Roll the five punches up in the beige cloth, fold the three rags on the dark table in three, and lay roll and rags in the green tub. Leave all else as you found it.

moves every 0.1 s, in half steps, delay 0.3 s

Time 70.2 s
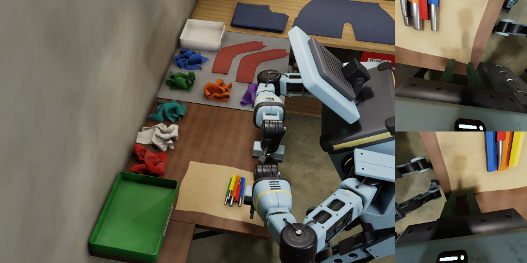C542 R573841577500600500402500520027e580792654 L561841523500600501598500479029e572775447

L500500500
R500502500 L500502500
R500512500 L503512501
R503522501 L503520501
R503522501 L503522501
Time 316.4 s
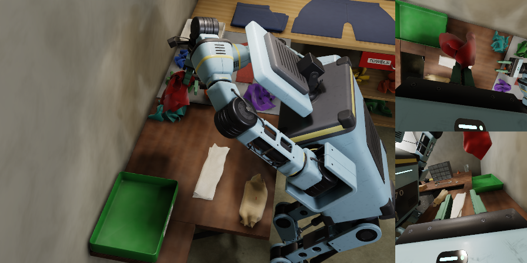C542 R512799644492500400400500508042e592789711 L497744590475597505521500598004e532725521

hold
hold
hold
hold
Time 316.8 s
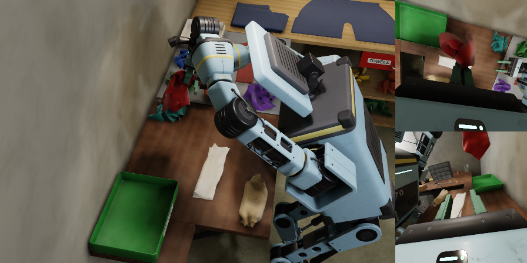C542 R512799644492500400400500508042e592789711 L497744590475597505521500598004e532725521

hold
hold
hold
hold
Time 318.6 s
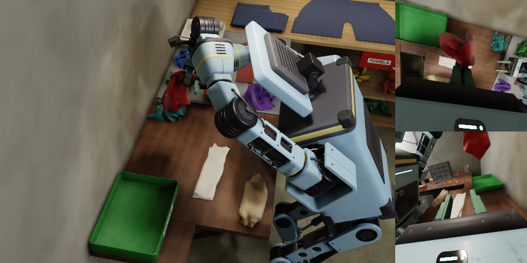C542 R512798644492498400400500508042e592790711 L497743590475597506524500597004e532725520

R502478487489504502500 L499492494500532500500
R502478487489502502500 L500492496500532500500
R501480486489502502497 L500492496500530500500e499498491
R500480484488504503500 L499492494500530500500
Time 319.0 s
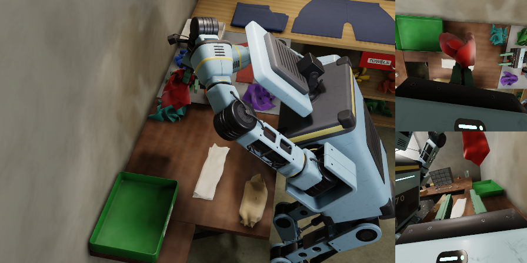C542 R512794642490492401401499510042e593790711 L496742589476597510541500591004e531725518

R500482484488504503500 L499490494500532500500
R502482483489502502500 L498492497500532500500
R500482484489502502500 L498492497500530500500
R499482482488502503500e499504498 L499492494500530500500
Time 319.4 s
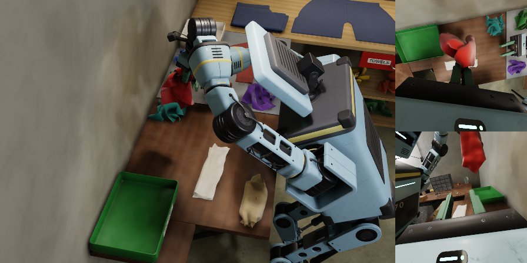C542 R512790639488484402401499513039e594792711 L496740588479597515560500580004e531726516

R501484481487504501500e496504498 L499492494500532500500
R500484479489504502500 L499492494500532500500
R501486481489504502500 L500492496500530500500
R500486479489502502500 L500490496500530500500
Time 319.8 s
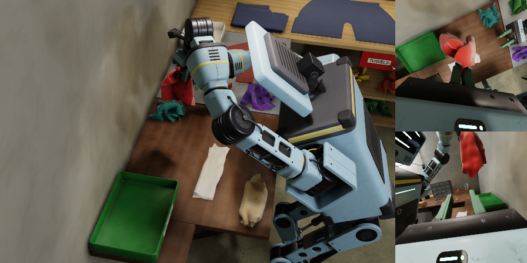C542 R512786635486475404401499515039e593793711 L496738587483597520577500564004e530727515

R500486479489502502497 L500492496499530498500
R499484478488502503500 L500492496499532498500
R499488478488504503500 L498492497500532500500
R499488478489504502500 L499492494500532500500
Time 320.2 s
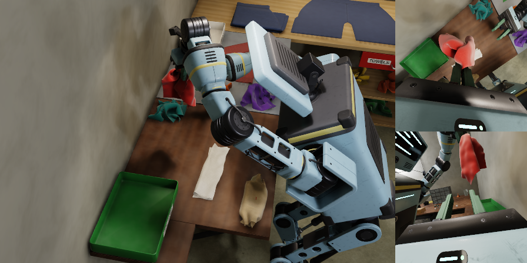C542 R512783631484467407402499517039e593795710 L496736586488597523590500544004e529728515

R500488477489502502500 L499492494500530500500
R499488475488502503500 L500492496500530500500
R498490473488502503500 L500492496500530500500
R498490473489504502500 L500492496500532500500
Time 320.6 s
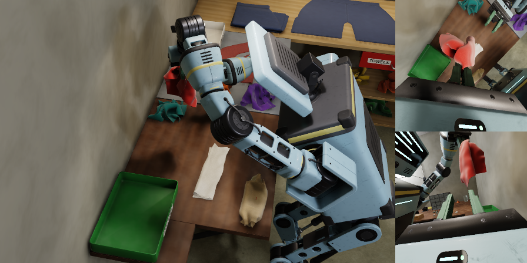C542 R512780626482459410402499520036e591799709 L496735585495597525598500522004e529728517

R499490475489504502500 L500492496500530500500
R499492478489502502500 L498492497500526500500
R498494480491502501500e489512490 L498494497500522500500
R498496485494502501500 L500496496500518500500
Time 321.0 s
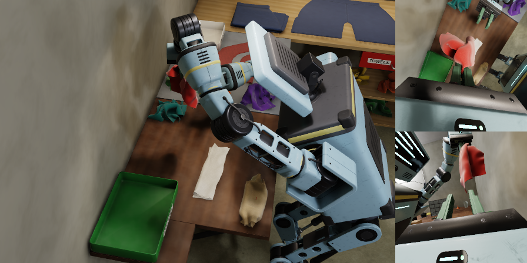C542 R512777620482452414402499522036e589803706 L495733584500597526600500499004e529728519

R500496488496502500500 L501496497500514500500
R500498493
hold
hold
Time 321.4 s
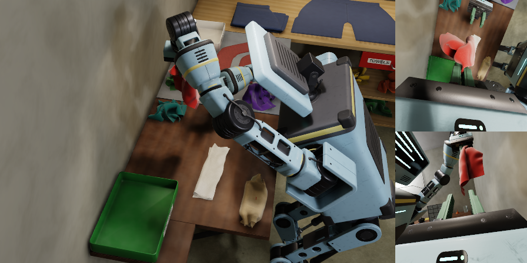C542 R511776616480446418403500523036e587806703 L495732583505597525598500482004e531727522

hold
hold
hold
hold
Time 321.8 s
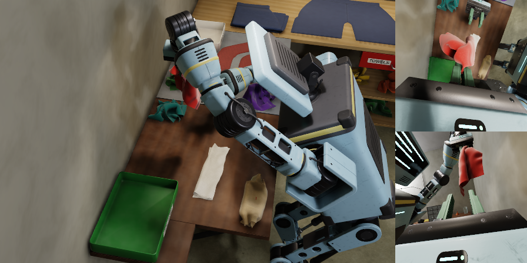C542 R511776615480445419403500524036e586807703 L495731583506597525598500480004e531726522

hold
hold
hold
hold
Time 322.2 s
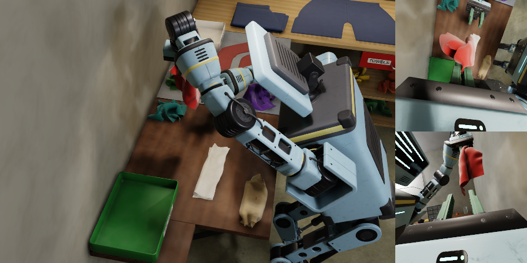C542 R511776615480445419403500524036e586807703 L495731583506597525598500480004e531726522

hold
hold
hold
hold
hold
